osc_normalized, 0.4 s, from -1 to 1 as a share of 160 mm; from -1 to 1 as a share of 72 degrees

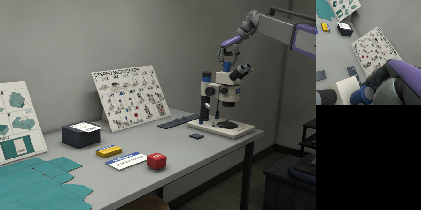R 657 -446 326, 0 0 -100, 92 40 0, 31, tips 15 23 122, 24 69 123, 6 70 123, -8 31 78, -18 32 70. Base. Camera 62 1126 530, 51 -83 -24, -85 -53 3

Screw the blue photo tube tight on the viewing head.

[0.005, -0.002, 0.003, 0.000, 0.002, -0.530, 0.72, 0.000, 0.044, -0.006, -0.004, -0.017, -0.005, 0.002, -0.018, -0.006, 0.000, -0.004, -0.019, 0.005, -0.005, -0.028, 0.000, 0.000, 0.000]
